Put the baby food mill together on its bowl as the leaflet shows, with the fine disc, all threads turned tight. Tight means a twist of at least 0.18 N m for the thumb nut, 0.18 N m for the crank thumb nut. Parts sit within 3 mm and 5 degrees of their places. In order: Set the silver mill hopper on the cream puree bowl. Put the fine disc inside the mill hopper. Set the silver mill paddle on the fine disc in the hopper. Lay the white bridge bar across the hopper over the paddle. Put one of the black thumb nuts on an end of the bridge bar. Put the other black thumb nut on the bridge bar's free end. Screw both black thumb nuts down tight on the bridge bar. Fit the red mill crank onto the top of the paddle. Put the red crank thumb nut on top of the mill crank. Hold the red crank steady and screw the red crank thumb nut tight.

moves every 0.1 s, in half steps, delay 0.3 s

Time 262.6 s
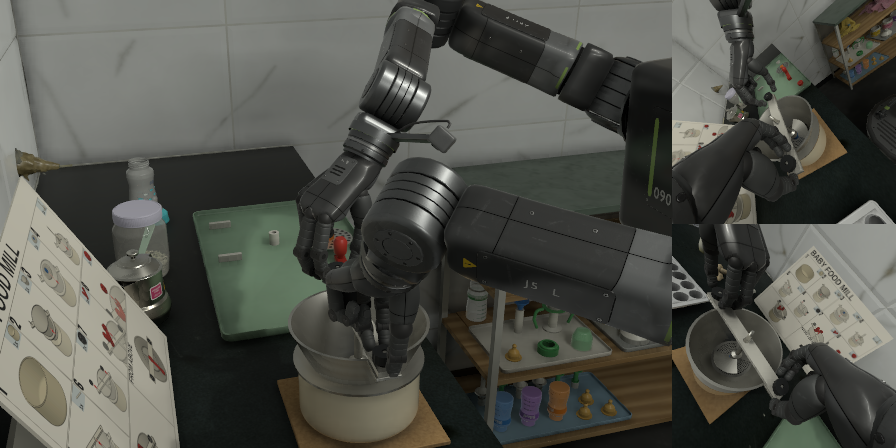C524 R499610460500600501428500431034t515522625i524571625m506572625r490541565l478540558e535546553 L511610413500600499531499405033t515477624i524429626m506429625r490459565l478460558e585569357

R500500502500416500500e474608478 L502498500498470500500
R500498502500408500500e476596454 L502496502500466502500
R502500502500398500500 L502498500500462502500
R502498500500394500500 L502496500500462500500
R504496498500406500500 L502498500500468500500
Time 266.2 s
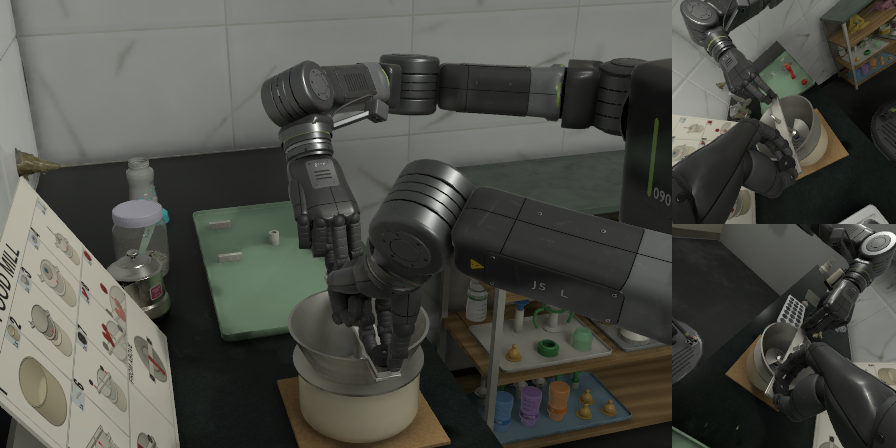C524 R499610461500600501530501405017t513530624i524562625m506562625r490542556l478541551e528573547 L511610413500600500530500405017t518470624i523438625m506438625r490458556l478459551e586569356

R502496500498528500500 L504498502500530500500
R500496500500522500500 L502498502500522500500
R502496502500514500500 L502498502500514500500
R502498502500510500500t508520494i498492497m499490496 L504498500500510500500t496476491m500511496
R502498500500510500500t509520494 L504496500500510500500
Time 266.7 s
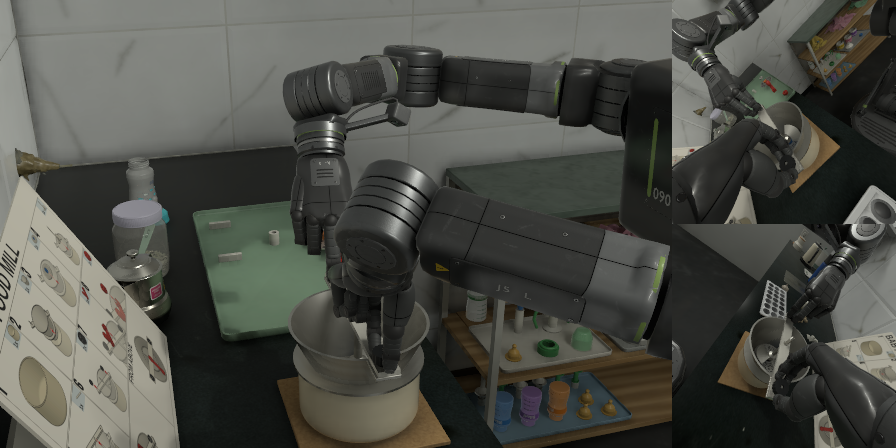C524 R499610460500600500507500400017t512529624i524562625m507562625r490543556l478541551e529571552 L511610413500600500506500400017t518470624i523438625m506438625r490457556l478458551e580570361

R500496500500510500500 L502496500500510500500e490494510
R502496500500510502500i498490497 L502498502500510500500t495476491m500511495
R502498500500510502500 L504498502500510500500
R502498500500510500500 L504498502500510500500
R502496500500510500500 L502498502500510500500
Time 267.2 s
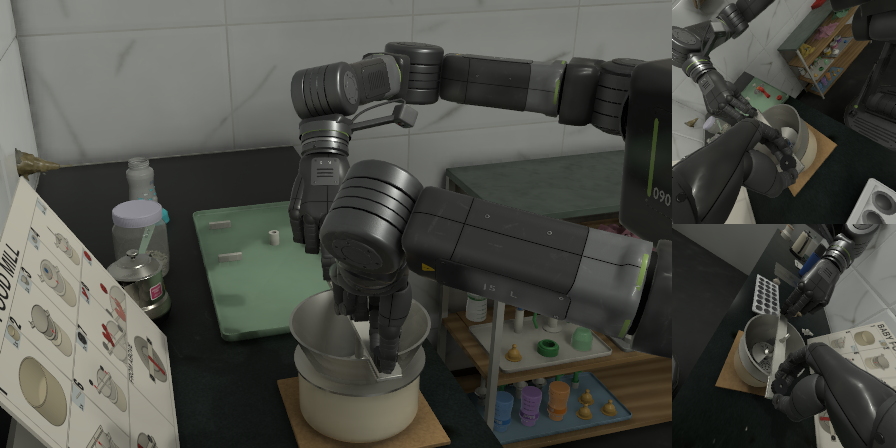C524 R499610460501600500496500400017t513530624i524563625m506561625r490543556l478541551e530570554 L511610413500600500495500400017t518470624i523438625m506439625r490457556l478458551e578570363

R502496500500512500500 L502498502500512500500t494476491i499511497
R502498500500512500500t509518494m500494497 L502496502500512500500
R502498500500510500500 L504496502500510500500
R502496500500510500500 L504498502500510500500t493477491m500509496
R502496500500510500500t510519494 L504498502500510500500t493478492i499510497
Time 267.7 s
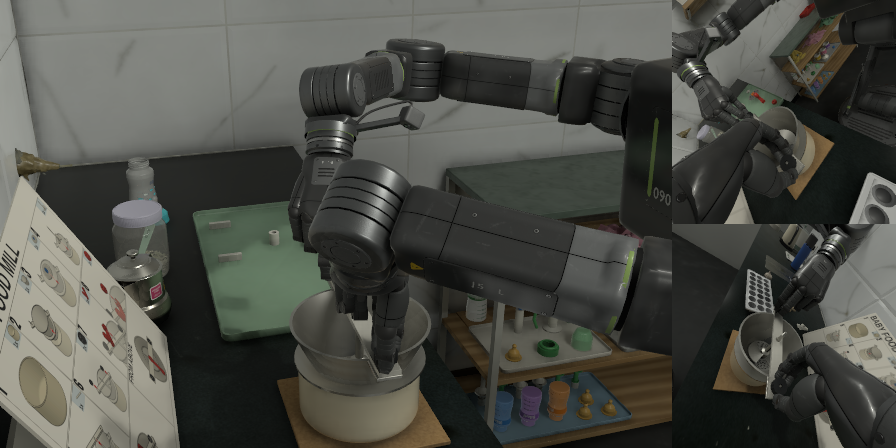C524 R499610461500600500487500401016t513530624i525562625m506560625r490543556l478541551e530569555 L511610413500600500486500401017t518470624i524438625m506439625r490457556l478458551e576570365

R502496500500510500500t510520493i497489496m500493497 L504498502500510500500i499509497
R502498500500512500500 L502496502500510500500t493479492m500508496
R502498500500512502500t511520493 L502496502500512500500i498508497
R502496500500510502500t511521493m499493497 L504498502498512500500t494480492
R502496500500510500500t511523493i497488496 L504498502498510500500
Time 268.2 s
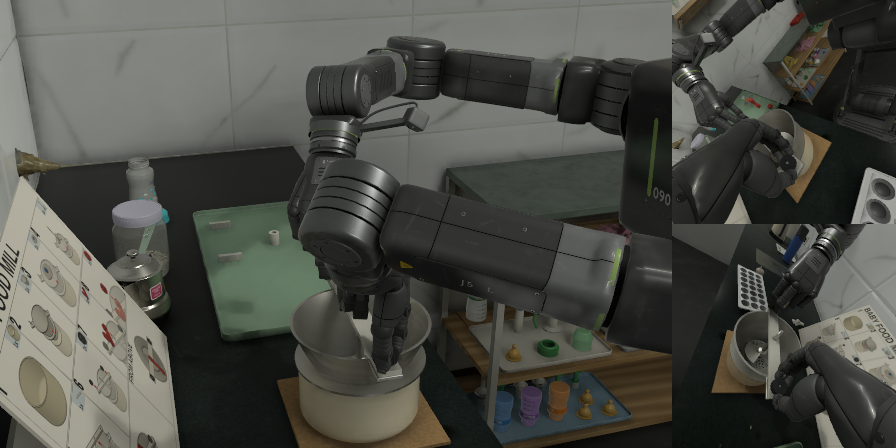C524 R499610461501600500480500402016t513530624i525562625m506560625r490543556l478541551e531569556 L511610413500600500479500402017t516471624i525438625m506439625r490457556l478458551e575570366

R502496500500510500500t511523492m499493497 L504496502500510500500t496476491i498510497m500509496
R502498500500512500500 L504496502500512500500
R502496500500510500500t511522492 L504496502500512500500t496475491
R502496500500506500500
Rt511521493m500495498 Li499511496
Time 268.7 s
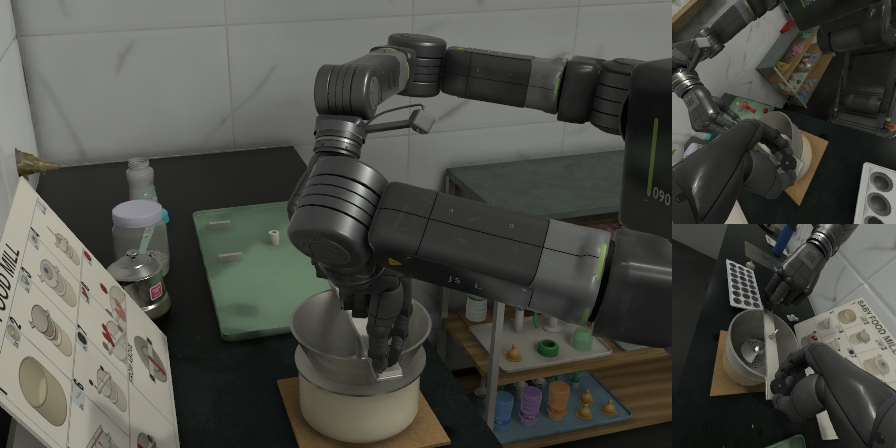C524 R499610461500600500471500404016t514530624i524563625m506559624r490543556l478541551e531568557 L511610413500600500470500405017t515471624i524438625m506439625r490457556l478458551e573570369

Rt511520493m500496498
hold
Rt509515496i498491497m500497499 Lt497481494i499508498m500507498
Rt503505499i499497499m500499500 Lt499493498i499502499m500502499
Rt500499500i500501500m500501500 Lt500501500i500499500m500499500
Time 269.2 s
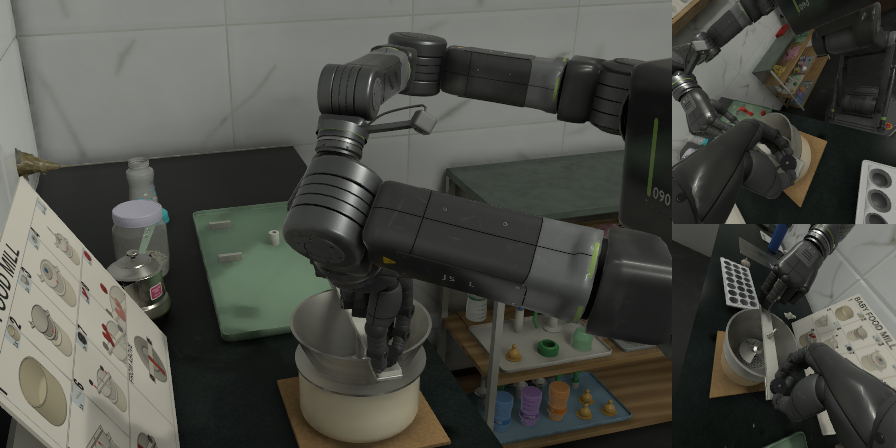C524 R499610461501600500468500405016t514530624i524563625m505559624r490543556l478541551e531567557 L511610413500600500466500406017t515471624i524438625m506439625r490457556l478458551e572570370

Rt500499500i500501500 Lt499501500i500499500
R504498500t501499500i500502500m500502500 Lt499501500i500498500m500498500
R504498500t501498500i500502500m500502500e500492498 L502498500t499501500i500497500m500497500
Rt501495500i500505500m500507500r500499501l500499501 Lt499505500i500494500m500492500r500501502l500501501
Rt502494500i499505500m500508501r500497503l501497503 Lt499505500i500494500m500492500r500503503
Rt501497500m501507501r500498506l500498505 Lt499503500m500495500r500502506l500501504
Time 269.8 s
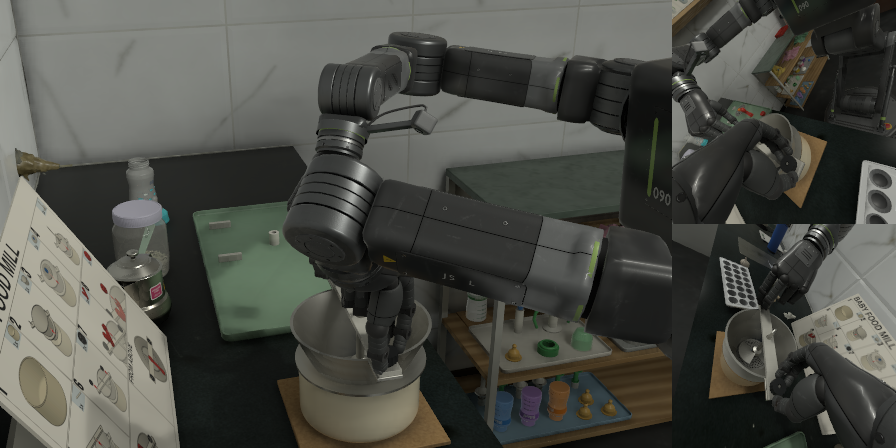C524 R499610461500600500467500406021t513527624i525565626m505561625r490543556l478541551e531567557 L511610413500600500466500406023t516474624i524436625m506437625r490457556l478458551e572570370

Rr500499504 Lt500500499r500501504
Rr500500503l500500502 Lt500499500l501501506
Rm500501500r500500502l500501503 Lr500499504l501501504
Rr500500502 Lr500500504l501501504
Rt501501500r500500502 Lr500499503
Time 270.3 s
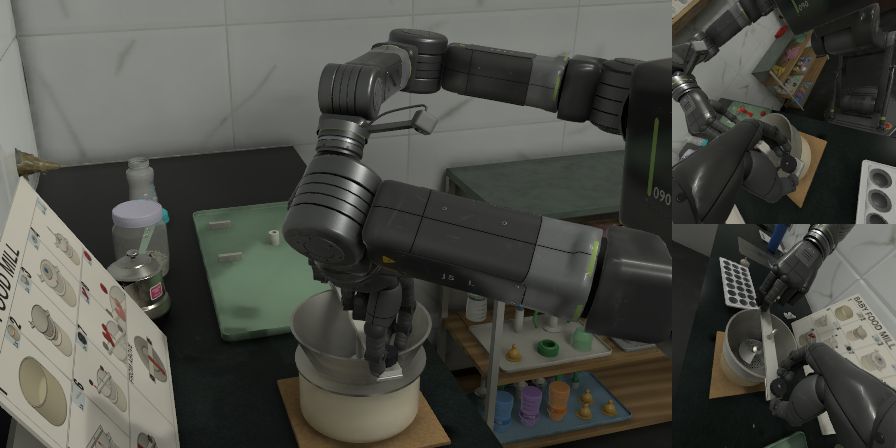C524 R499610461500600500467500406033t514522624i524570626m506570625r490540561l478539556e531566557 L511610413500600500466500406033t515478624i524429625m506430625r490460561l478460555e572570370

Rr500500502l501500501 Lr500500502
Rr500500502
Rr500500502
Rl500499501 L504498498
R502498498
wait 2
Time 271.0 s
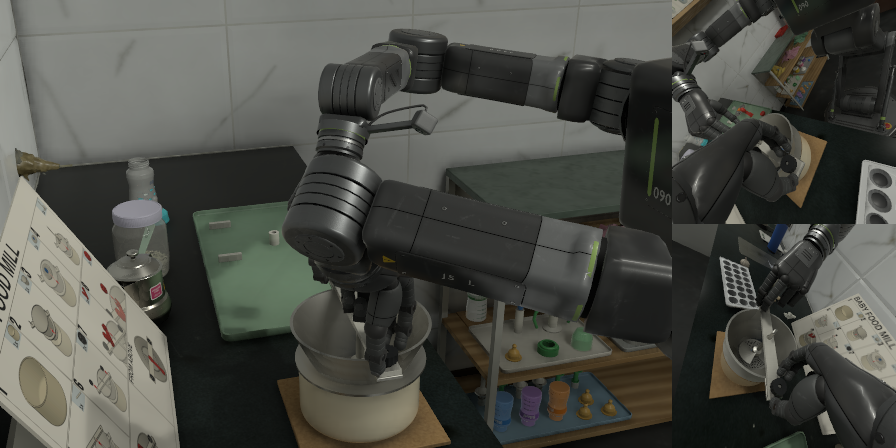C524 R499610461500600500467500406032t515523624i524571626m506571625r490540565l479540559e531566557 L511610413500600500466500406033t515477624i524429625m506430625r490460566l479461560e572570370

hold
R504498502500478500500 L502498500500482500500
R504498502500450500500 L502498500500462500500e526496470
R504498500500426500500 L502498498500444502500
R506496500500414500500 L504496498500434502500
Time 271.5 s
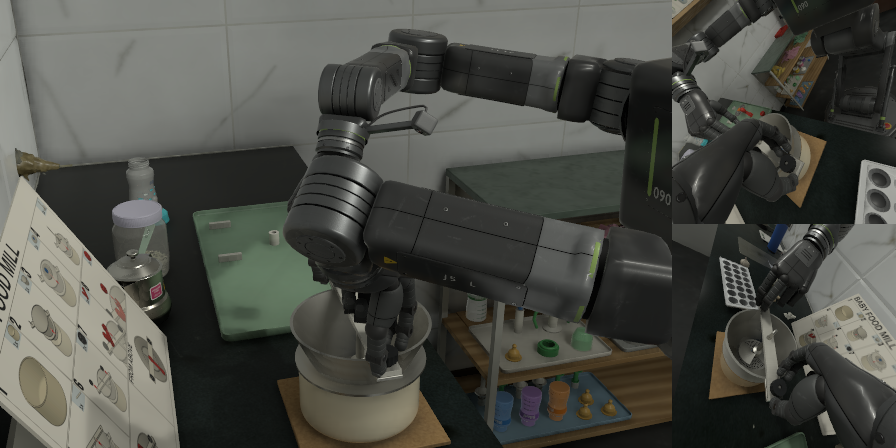C524 R499610460500600500467500406032t515523624i524571626m506571625r490540566l478539559e531566557 L511610413500600500466500406033t515477624i524429625m506430625r490460566l479461560e572570370

R506498500500420500500 L504498498502440500500
R504498500500436500500 L504498500502454500500
R504498500500456500500 L502498502500468500500e522490482
R504498502500470502500e496498476 L502496502500478502500
R502498502500484502500
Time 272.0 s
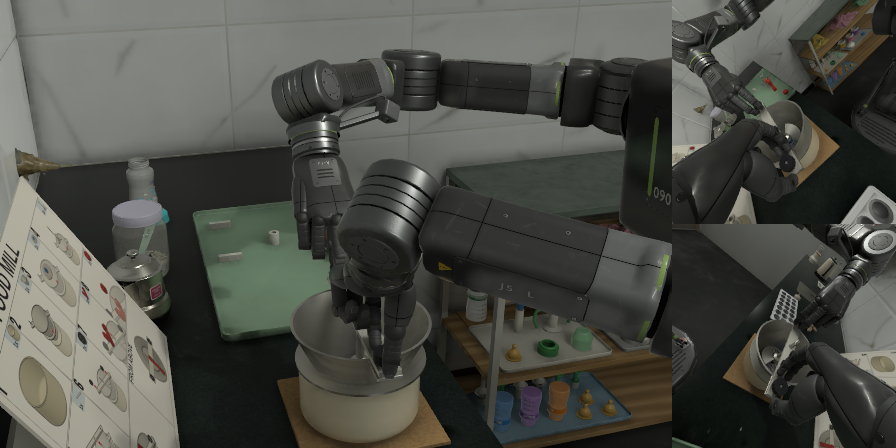C524 R499610461500600501528500404032t515523624i524571626m506571625r490540566l478539559e528573548 L512610413500600500512500401033t515477624i524429625m506430625r490460566l479461560e582570359

L502496500500496500500
hold
L502498502500500500500
Rt500503500i500496500m500497500 L502498502t500497500i500502500m500502500
R502498502500502500500t500505500i500494500m500495500 L502498500500502500500t500491500i500508500m500508500
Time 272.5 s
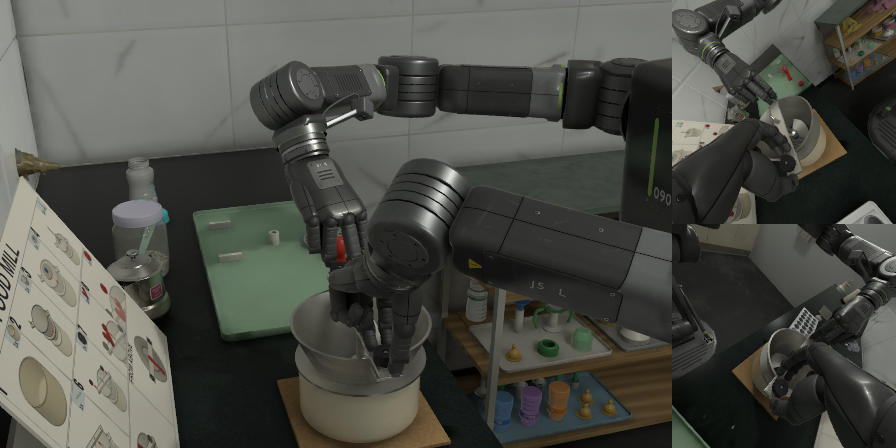C524 R500610460500600500551500414032t515523624i524571626m506571625r490540566l478539559e527573542 L512610413500600500529500404033t515477624i524429625m506430625r490460566l479461560e585568356

R502498502500504500500t500505500i500494500m500495500 L502498500500504500500t500497500i499501500m500501500
Rt500505500i500494500m500495500 Lt501489498i499505499m500505499r500500498l500500499
Rt499500500i500495500m500495500 Lt500497500i500504500m500501500r500501500l500499500
Rt500508498i499495499m500497499r500500499l500500499 Lt500501500i500504500m500499500r500500501l500500501
Rt502518494i499492496m500493496r500500497l501500498 Lt500497499i499500500m500502500r500500501l500500501
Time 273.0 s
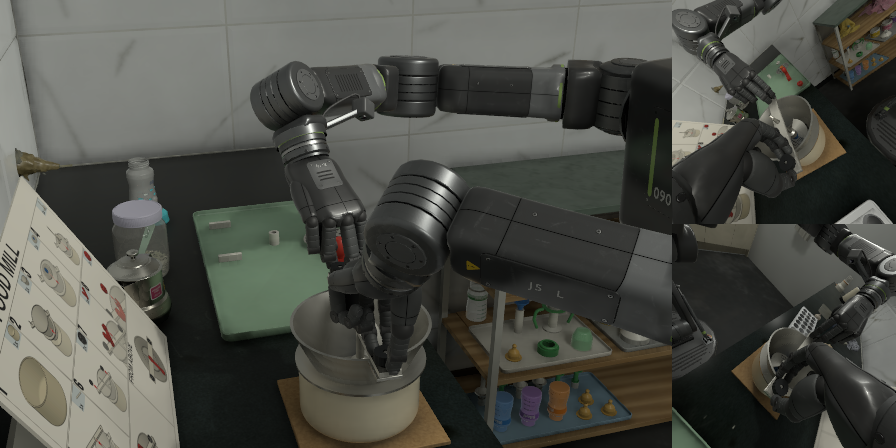C524 R500610461500600501549501413023t515527625i524565626m506566625r490540566l478539559e527573543 L512610413500600500528500404024t515472624i524433625m506433625r490460566l479461560e585568357

Rt503526490i498488495m499490494l501501497 L502498500t501486496i499504498m500506498r500499498l500500498
Rt503525491m499490495r500500497 Lt502481494i499506498m499509497r500500497l501500497
R502496500i498487496m499489496r500500497l501500497 Lt501486496i500505499m500506498r500500497
R502496500498504500500m500489496r500500497l500500498 Lt502485495i499506498m500507497r500500497l501499497
R502496500498514500500r500500497l500500498 Lt502485495i499507498r500500497
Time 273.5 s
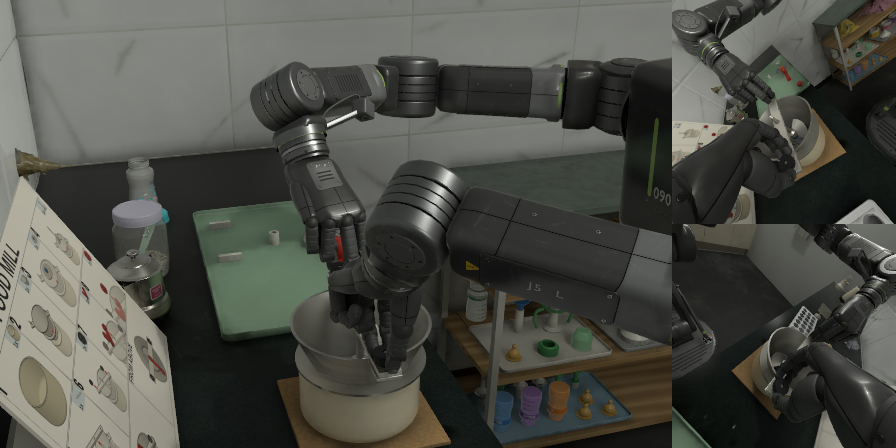C524 R500610461500600501549501413017t515530624i524563625m506563624r490540563l479539557e527573543 L512610412500600500528500404019t515469624i523436625m506435625r490460565l478461559e585568357

R502496500500524500500r500500497l500500498 Lt502483495i499508498m499509497r500500497l500500498
R502496500500522500500 L502498502500502500500t501482494r500500497l500500498
R502496500500516500500t506524491r499501498l500501498 L504498502500504500500i499508498l500500498
R502496500500512500500 L502498502500506500500t502481494r500499497l500499498
R502496500500510500500 L502498502500506500500t502480493i498508497l500499498
